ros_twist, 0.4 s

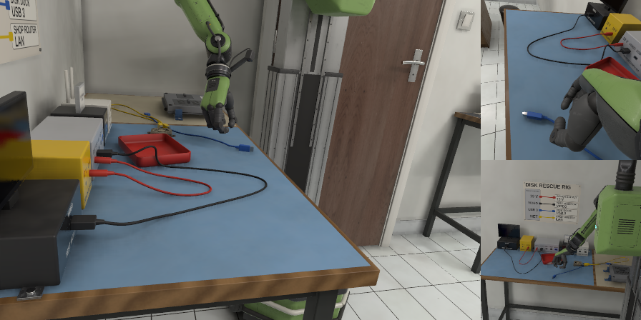R 277 -402 43, 8 36 -93, 76 -62 -17, 7, tips 18 31 105, 18 63 107, 6 44 73, -10 40 65. Base. Camera 1098 -663 268, -89 32 -33, 31 95 10

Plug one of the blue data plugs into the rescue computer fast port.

twist: {linear: {x: -0.016, y: -0.005, z: 0.013}, angular: {x: -0.24, y: 0.06, z: -0.17}}
gripper: {position: 0.006}
thumb: {thumb_x: 0.000, thumb_y: 0.003, thumb_z: 0.001}
index: {index_x: 0.000, index_y: 0.000, index_z: 0.000}
middle: {middle_x: -0.001, middle_y: 0.000, middle_z: 0.002}
ring: {ring_x: 0.001, ring_y: 0.000, ring_z: 0.003}
cmd_vel: {linear: {x: 0.000, y: 0.000}, angular: {z: 0.000}}
